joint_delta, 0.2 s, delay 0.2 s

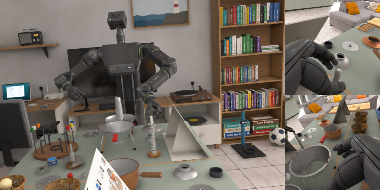R joints 12 54 -14 110 91 -50 26, 487 -196 1041, -11 78 -61, 99 15 0, 81, tips 13 -10 103, 18 89 104, 3 90 105, -11 90 102, -24 88 86. L joints 70 34 -95 70 16 -58 156, 719 255 955, 69 -25 -68, -34 -94 0, 32, tips 13 -17 104, 20 -62 105, 5 -61 105, -8 -34 55, -17 -33 50. Torso joints 809. Base. Camera 2016 384 1348, -97 -13 -20, -11 99 -8

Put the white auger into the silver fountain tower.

R500500500499500500500500t500500500i500500500m500500500r500500500l500500500 L497491501484498507500486t500493500i500508500m500508500r499500500l500500500 B500500500
